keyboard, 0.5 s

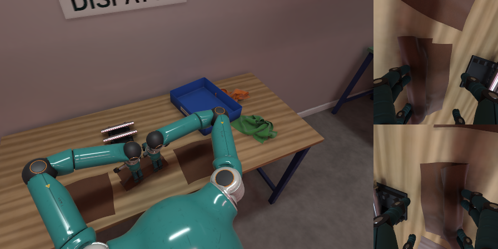R -166 925 650, -20 94 27, 57 34 -75, 100, tips 0 -59 145, 12 58 146, -12 58 147. L -249 923 592, -20 94 27, -57 -33 75, 100, tips 0 59 145, 12 -58 146, -12 -58 146. Base. Camera 977, 1 72 69, 100 -1 0

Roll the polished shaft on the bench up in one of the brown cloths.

R> a6 w7 L> a5 w6 x1
